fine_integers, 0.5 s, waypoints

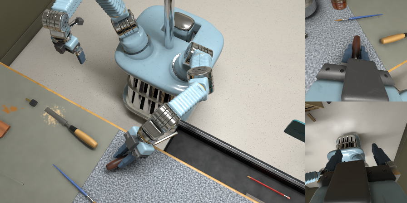R 425 -203 902, 0 0 -100, 0 -100 0, 94. L 708 222 968, 70 -38 -61, -53 -84 -9, 26. Camera 888 503 2079, -34 -24 -91, -50 86 -4
42486,-20301,90211,31410,4,-24,9400,70762,22151,96764,25501,-7936,12985,2599

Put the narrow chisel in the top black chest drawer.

42464,-20279,90211,31409,2,-2,9400,61862,26448,99612,23372,-11157,12572,4
